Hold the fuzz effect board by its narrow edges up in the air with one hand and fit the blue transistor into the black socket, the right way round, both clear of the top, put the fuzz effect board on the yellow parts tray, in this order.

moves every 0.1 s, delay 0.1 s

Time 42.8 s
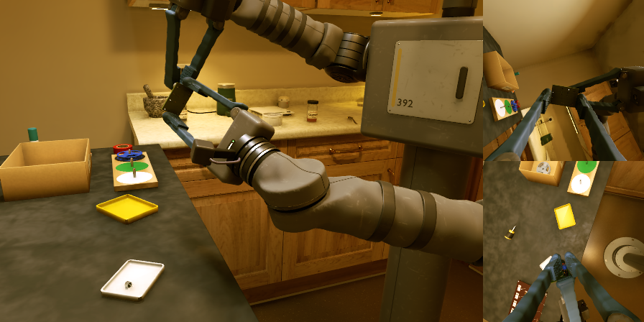C517 R473519409468594511568515572006e489472484 L475522403434465567552415507049e601556358

hold
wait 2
R500500499
hold
R501501498
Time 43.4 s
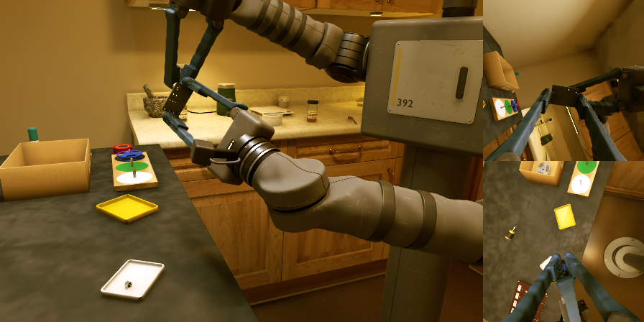C517 R473518409468594511568515572006e489471484 L475522403434465567552415507049e601556358

hold
R502501498
L500500500
hold
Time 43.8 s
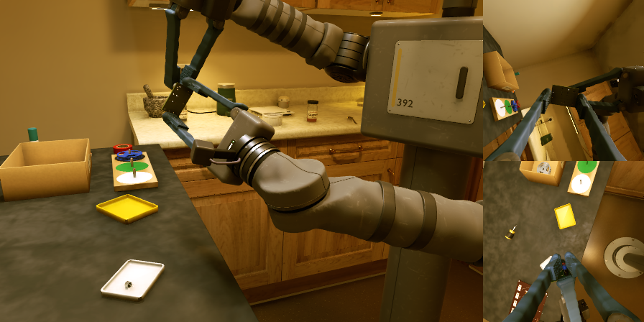C517 R473518409467594511568515572006e489471483 L475522402434465567552415506049e601556358

R502501499
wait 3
R502500500
hold
R502499500
hold
R502499500
hold
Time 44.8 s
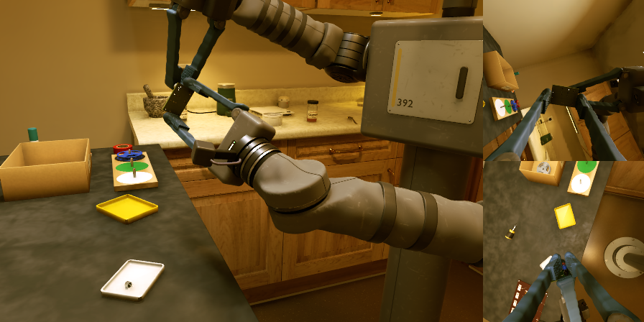C517 R474518409467594511568515572006e489471483 L476522402434465567552415506049e601556358

R502499500
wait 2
R500499501
R498499503
hold
R497499503
hold
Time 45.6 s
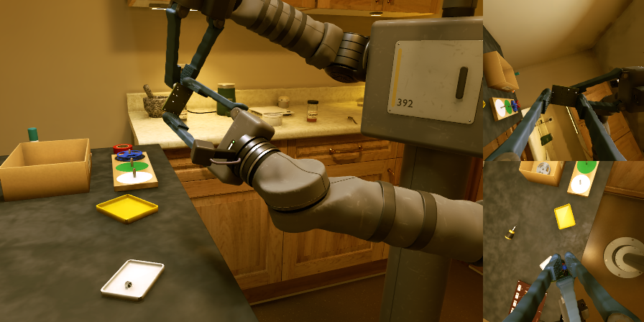C517 R473518409468594511568515572006e489471484 L475522403434465567552415507049e601556358

R500500500
hold
hold
R501501499
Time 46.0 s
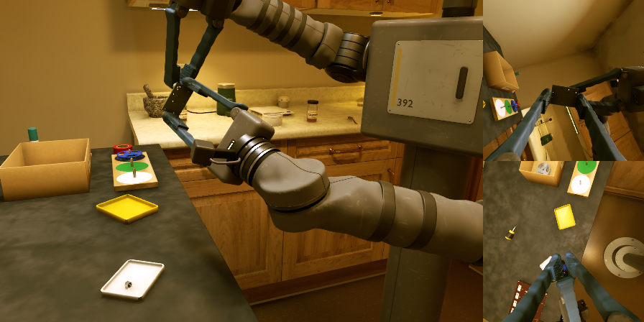C517 R473518409468594511568515572006e489471484 L475522403434465567552415507049e601556358

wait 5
R500500499
R501500499
hold
R501500499
